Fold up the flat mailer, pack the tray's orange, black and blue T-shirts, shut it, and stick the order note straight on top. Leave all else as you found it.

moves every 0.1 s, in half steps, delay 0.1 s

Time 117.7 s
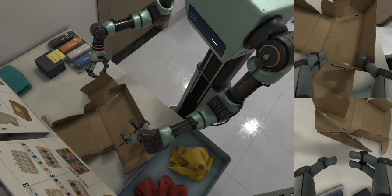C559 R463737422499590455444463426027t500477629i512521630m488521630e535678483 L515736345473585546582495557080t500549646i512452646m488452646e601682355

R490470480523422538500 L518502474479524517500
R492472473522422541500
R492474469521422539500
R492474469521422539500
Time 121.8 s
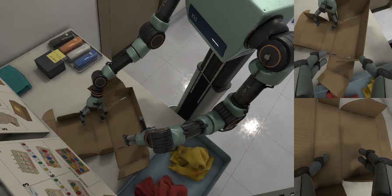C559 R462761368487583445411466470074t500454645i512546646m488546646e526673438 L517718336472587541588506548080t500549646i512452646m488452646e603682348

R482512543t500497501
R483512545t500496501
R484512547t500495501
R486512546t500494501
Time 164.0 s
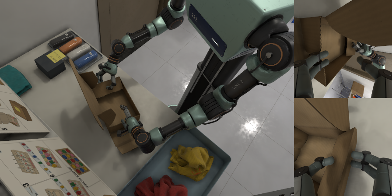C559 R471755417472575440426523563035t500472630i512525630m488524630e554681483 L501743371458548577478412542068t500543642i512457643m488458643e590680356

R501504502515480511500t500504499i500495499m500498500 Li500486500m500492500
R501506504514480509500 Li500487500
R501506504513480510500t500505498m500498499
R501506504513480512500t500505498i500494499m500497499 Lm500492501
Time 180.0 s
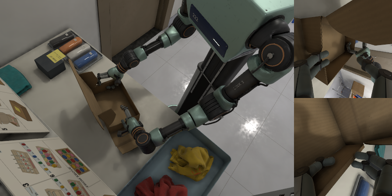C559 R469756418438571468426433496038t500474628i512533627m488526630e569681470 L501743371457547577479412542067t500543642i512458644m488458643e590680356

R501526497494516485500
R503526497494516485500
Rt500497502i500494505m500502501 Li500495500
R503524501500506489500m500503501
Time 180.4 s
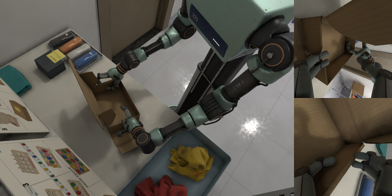C559 R470756417437572471423436507038t500474628i512533626m488526630e569681468 L501743371457547577478412542067t500543642i512458643m488459643e590680356

R503514501500504489500t500497501i500492506
R503500501498504488500i500491506m500502501 Lm500493501
R500488500496504489500i500490506
R499482498495504493500i500491504m500499500
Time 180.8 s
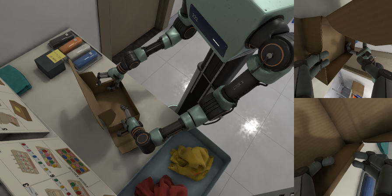C559 R470755417439574471422438509042t500471629i512532630m488528631e570681468 L501743371458547577478412542067t500543642i512459643m488459643e590680356

R501488497496504495500m500499500
R503496497i500496500 Lm500492500
Ri500497499
Ri500498498 Li500492501
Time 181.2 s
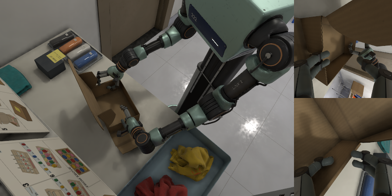C559 R470753417440575471420441513039t500471630i512526634m488528631e571681468 L501743371458547577478412542066t500543642i512460643m488459644e590680356

Ri500498497 Lm500491500
R499502503503496501500i500499497 Li500491501
R498502505505490507500i500502498
R495504508509484512500i500504499 Li500491500
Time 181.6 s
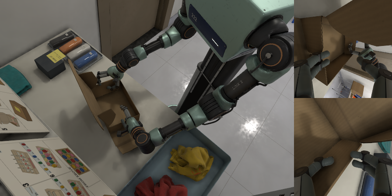C559 R470753417441575471420441512038t500471629i512524631m488528631e570681468 L501743371458547577478412542066t500543642i512460644m488459644e590680356

R494504511510480513500
R495506510509482512500 Li500491500
R497512508507488508500 Li500491500
R499516503507494502500t500502500 Li500490500m500491500
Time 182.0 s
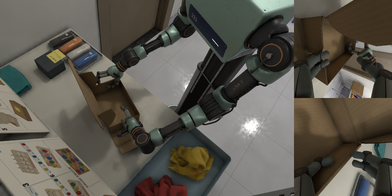C559 R469754418438572468425434498040t500471629i512528630m488528631e570681471 L501743371458547577478412542066t500543642i512460644m488459644e590680356

R501522502506496498500
R501526502505496496500i500498501m500499500
R499528503t500502500i500498501m500498499
R499532503504496494500t500503500i500496501m500497499
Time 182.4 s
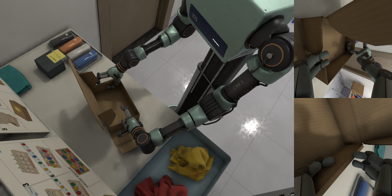C559 R469756418438572468425434495040t500473629i512531629m488528631e569681470 L501743371458547577478412542067t500543642i512458643m488458644e590680356

R499536503t500502500
R497536503505496492500 Li500493500
R497534503 Li500494500
hold
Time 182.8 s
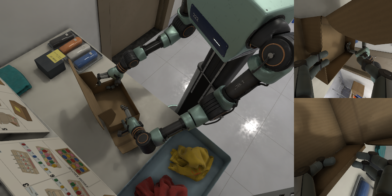C559 R469757418439572467425434494039t500475628i512536626m488526630e567681470 L501742371457547577479412542068t500543642i512456644m488458643e590680356

Li500495500
hold
Li500496500
hold
Li500496500
Li500497500m500492500
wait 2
R499530503500506489500 Li500497500
R500530500497512486500
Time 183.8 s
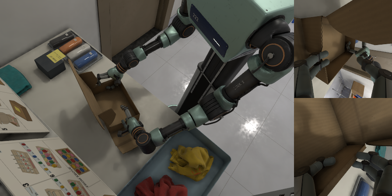C559 R469757418439572467425434494039t500475628i512536626m488526630e568681470 L501743371457547577478412542068t500543642i512457643m488459643e590680355

R500530500496516484500 Li500498500
R502528499496516484500
R503518501497512486500t500499500m500499500
R503508501498508488500t500497501i500493505m500501500
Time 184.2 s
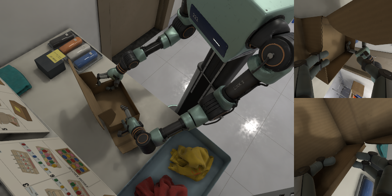C559 R469757417439573470423437505038t500475628i512535625m488526630e568681468 L501743371457547577478412542067t500543642i512458643m488459643e590680355

R501498502498506490500t500496501i500494505m500502500
R503490501498506494500i500494504
R502484499497504497500i500495503m500502500 Lm500491500
R501480497497504497500i500496502m500501500
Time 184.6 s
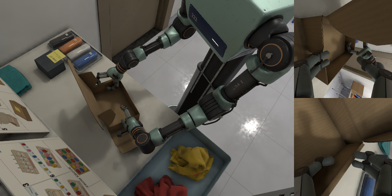C559 R470755417440575471421440509040t500471629i512530630m488528630e570681468 L501743371458547577477412541066t500543642i512460643m488459643e590680356

R502482499i500498501 Li500494501
R502492499i500501500 Lm500490500
Ri500501499 Li500493501
hold
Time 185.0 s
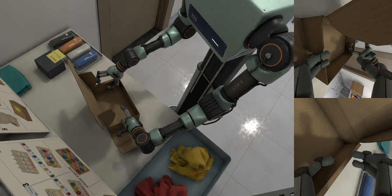C559 R470753417440575471420441511040t500471629i512528631m488529630e571681468 L501743371458547577477412541066t500543642i512460644m488459643e590680356

hold
Li500493500m500490500
Li500492500
R501498502
hold
Li500491500
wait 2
R510470505491488493500t500498500i500502500m500501500 L512490487i500491500
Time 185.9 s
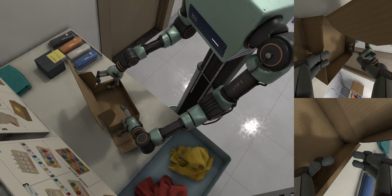C559 R470752417440575471420441511040t500471629i512528630m488529630e571681469 L501743371458547577477412541066t500543642i512460643m488459643e590680356

R521438505483474483500 L521474472m500490501
R536432488476466477500 L530462467
R552452456475462475500m500501500 L538458466i500503500m500503500
R563470431475460473500 L548462462i500506500m500508500
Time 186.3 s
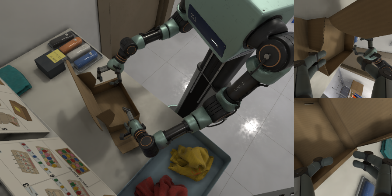C559 R477741414460577450411454500043t500469629i512530631m488529630e569680480 L506736365458547577477412542075t500543642i512452644m488450644e598682354

R563480420473460474500 L552466458i500506500
R563488418473460474500 L546476452491512514500t500495495i500512489m500513490
R564488415473460474500 L537488441469536538500t500489489i500514487m500514487
R564488417475462475500 L530498435453554555500t500489488i500512489m500512488
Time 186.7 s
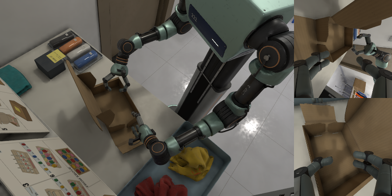C559 R489738399487571431407467484044t500469629i512530631m488530630e566681476 L515732356459549577486413548060t500540640i512463638m488463639e605682349

R564488417475462473500 L527500432447560561500t500492491i500505495m500508494
R563488418475460473500 L527502432447558561500t500496496m500503498
R564488417475460473500 L529502431447560561500t500498499i500503500m500503500
R552490435479468480500 L532502432445560562500t500502505i500502500m500502500
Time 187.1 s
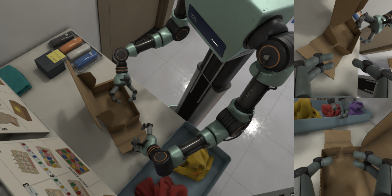C559 R503736381520558421409480463044t500469629i512530631m488530630e561682465 L521732341467562571544444570040t500529629i512471631m488472630e607680340

R528494468489484489500 L532502432447560561500t500501505i500506499m500506499
L532502432448562561500t500498499i500501500m500501500
L530502435451566556500t500493495i500502499m500502499
L530502435450572549500t500488493i500505498m500505498
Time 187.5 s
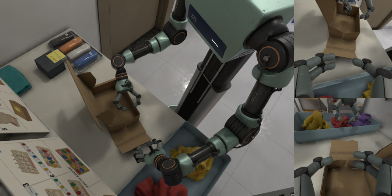C559 R509735375532551420412483455044t500469629i512530631m488530630e557682458 L528733325466574558589504546035t500527630i512475630m488476630e615677331

L527502432452578542500t500500499i500499500m500498500
L525502432454580537500i500498501m500497501
L527502432454582537500
L530500433454582537500
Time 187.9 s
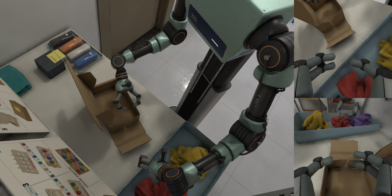C559 R508735375532551420412484455044t500469629i512530631m488530630e557682458 L533734312474583550594534493034t500526629i512475630m488475630e615675326

L530500435454582535500
L531502436454582535500
R501498502 L530502435452584538500
L523502448464564529500
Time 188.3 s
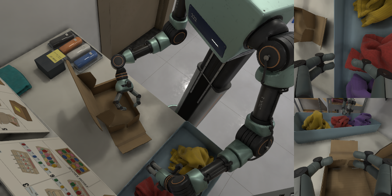C559 R508735375532551420412483455044t500469629i512530631m488530630e557682458 L540735295476591533554541426036t500527629i512474631m488474630e621671319

L511500474480534516500
L503498497495508504500
hold
hold
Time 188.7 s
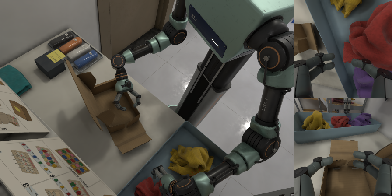C559 R508735374532551420412484455044t500469629i512530631m488530630e557682458 L542736292474592529539537416036t500527629i512474631m488474630e623670317

hold
hold
R503498503 L501498504
hold
hold
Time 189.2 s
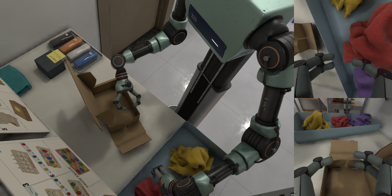C559 R509735375532551420412483455044t500469629i512530631m488530630e557682458 L542735292474592529539537416036t500527629i512474631m488474630e623670317

hold
B500497500
B500488501
B500474503
R497500510 B500460504
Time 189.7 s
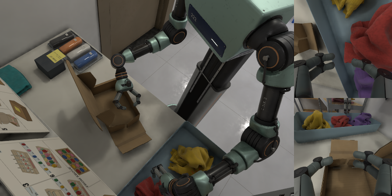C559 R507735377532551420413484454044t500469629i512530631m488530630e554682463 L541736295474592529540538416036t500527629i512474631m488474630e621670322

B499449504
B499441505
B499436506
B500436506
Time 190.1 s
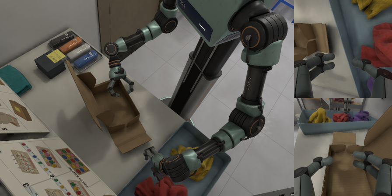C559 R498735396533550420413484453044t500469629i512530631m488530630e546682478 L532735314474592528541537417036t500527629i512474631m488474630e615670337

B500437505
B500444505
B499452504
B499464503
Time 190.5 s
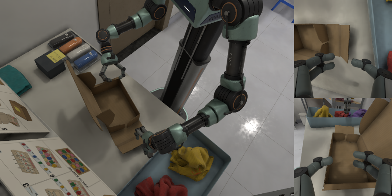C559 R486735417535550421414484452044t500469629i512530631m488530630e533682499 L522735335474592528542537417036t500527629i512474631m488474630e604670361

B500476502
hold
hold
hold
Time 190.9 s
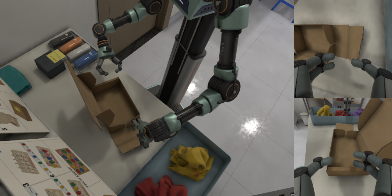C559 R482735424535550421414484452044t500469629i512530631m488530630e528682508 L519735342474592528543537417036t500527629i512474631m488474630e599670370

R498530488 L508522493 B500499500
R489558487501498502500 L507542495
R487556494 L505552496
R493536503 L503552492
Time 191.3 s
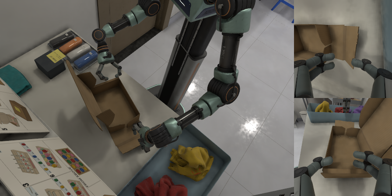C559 R481744421535551421415483451044t500469629i512530631m488530630e522682505 L520743340473592528543538418036t500527629i512474631m488474630e597671372

R501526502 L510554487
R504522499 L512550487
R504522500 L510530492
R501522504
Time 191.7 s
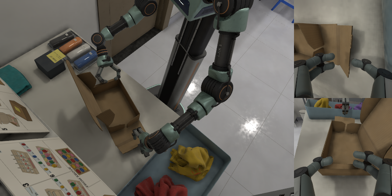C559 R481748421535551421415483451044t500469629i512530631m488530630e521682505 L521753338473592528542538418036t500527629i512474631m488474630e593672372

R500520506
R499520509 L497498503500500500500
hold
Rt500499501
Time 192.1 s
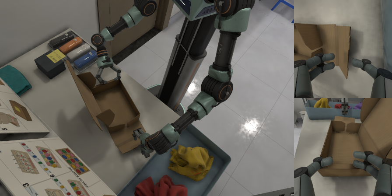C559 R481749421536551422414485451044t500469629i512530631m488530630e519682504 L522753338473592528542538418036t500527629i512474631m488474630e592672372

hold
hold
Rt500500502 L497498499
hold
hold
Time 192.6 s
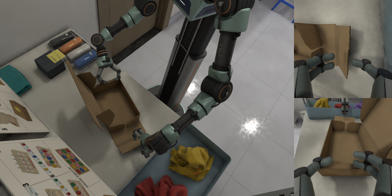C559 R481749421536551422414485451044t500469629i512530631m488530630e519682504 L522753338473592528542538418036t500527629i512474631m488474630e591672372

Rm500500501 L498500501
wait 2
R499504509m500501501 L495510504
R498492511 L494524507
R498492511t500499501 L494530507
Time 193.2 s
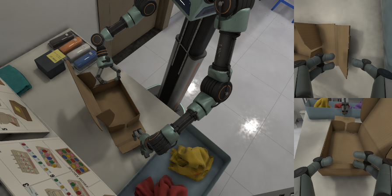C559 R481749421536552422414485451044t500469630i512530631m488530631e520682505 L521755338473592529542538418036t500527629i512474631m488474630e590673373

R496494512 L495528508498500501500
R499502509t500500499m500500499 L500528511
R502510506 L502528510t500494500i500504500m500504500
R503514503 L500516506t500493500i500505500m500505500
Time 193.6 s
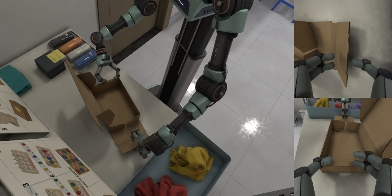C559 R480748423535551422415483451044t500469630i512530631m488531631e519682506 L520761339473592528542537418036t500527629i512474631m488474630e586673374

R501520504m500499500 Li500505500
R501520504 Li500505500m500505500
Li500505500m500505500
Lt500499500i500505500m500505500
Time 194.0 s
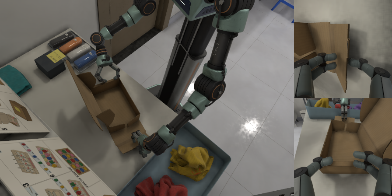C559 R480749422536551422415484451044t500469629i512530631m488530630e518682505 L521763340473592528542537417023t500520629i512480631m488480630e585673374

Lt500498500i500505500m500505500
Rm500499501 Lt500497500i500505500m500505500
Lt500496500i500505500m500505500
Rt500500501 Lt500496500i500505500m500505500
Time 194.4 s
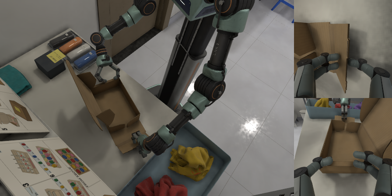C559 R480749422536551422415484451044t500469629i512530631m488530630e518682505 L520763340473592528542537417017t500519629i512485631m488485630e585674374

Lt500496500i500505500m500505500
Lt500496500i500505500m500505500
Rm500499502 Lt500496500i500505500m500505500
Lt500501499i500500499m500505500
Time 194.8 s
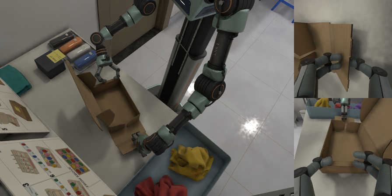C559 R480749422536551422415484451044t500469629i512530631m488530630e518682505 L520763340473592528542537417007t500515630i512490631m488491630e585674374

L495492504497500503500t500499499i500502499m500500499
Rt500501501 L491476510492500507500t500496497i500504497m500501498
L488460518490498513500t500493497i500505498m500502498
R504520505 L487456522488498513500t500493496i500505497m500503498
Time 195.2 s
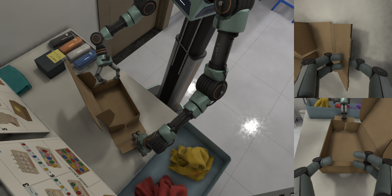C559 R480749422535551422415484451045t500468629i512530631m488530630e519682505 L520760341470592525541536416004t500513629i512491630m488493629e592674377

Rt500501501 L484456525484498513500t500494497i500506497m500503499
R502520506500500500500 L482458526478498511500i500506497m500504499
R502520506 L482460531476496509500t500496499
Rt500501501 L481462533473494508500i500505498
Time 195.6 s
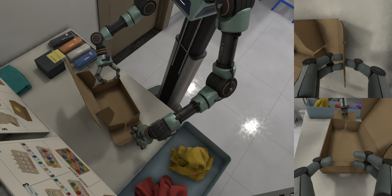C559 R480749423535551422414484451044t500468629i512530631m488530630e518682505 L516751345462592512540528413000t500511628i512493629m488495629e602675383

L478466537473492508500m500504498
L478468537474492506500t500495498m500505497
L475472540475492503500
L473476541477490502500
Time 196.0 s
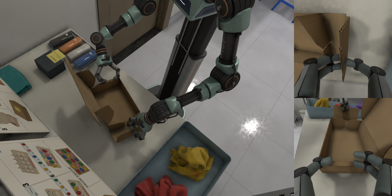C559 R480749423535551422415483451044t500469630i512530631m488530630e518682505 L513743352457590492544513411000t500511629i512494630m488494631e606678396

Rt500501501 L472480543479490502500i500504499m500507495
L472482543483492500500
L472488545487494499500
Rt500501501 L471492548487494499500i500502499m500508493
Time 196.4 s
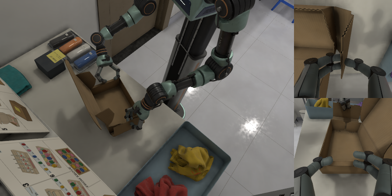C559 R480749422535551422414484451044t500469630i512530631m488530631e518682505 L508739359458588478549501413000t500512629i512495630m488493631e602681409

L475494540491494499500
L485498521
Rt500501500 L492502507500500500500
hold
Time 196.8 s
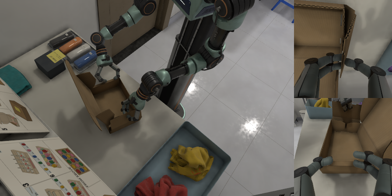C559 R480748423535551421414484451044t500469630i512530631m488530631e518682505 L504737366459586470552495415000t500512629i512495630m488493631e596681423

hold
L507506480509504501500
L517512461516508502500i500501500m500510492
L525516449520508501500
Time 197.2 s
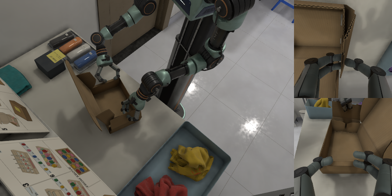C559 R480748423535551421414483451044t500469630i512530631m488530631e518682505 L505738365459587472551497414000t500512629i512495630m488493631e597681420

L525520449522508500500
L524524452525510499500
L523524459525510497500t500496499m500506496
L513514473516506498500t500499500i500501500m500502499
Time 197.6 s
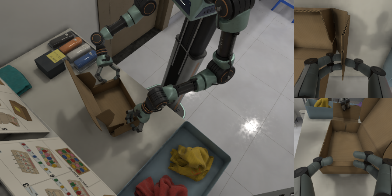C559 R480749422535551421414484451044t500469630i512530631m488530631e519682505 L510741355457590488545510411000t500511629i512495630m488495629e605679399

Lt500501500i500499500m500498501
Lt500502500i500498500m500496501
Lt500504499i500496499m500495500
Lt500505499i500495499m500495500
